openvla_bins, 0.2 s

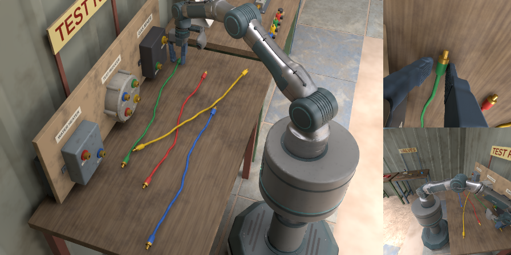R -46 -306 1997, -4 78 63, 95 22 -21, 29. Base. Camera 1259, 0 -69 -73

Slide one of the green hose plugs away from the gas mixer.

128 129 129 128 128 128 81 128 128 128
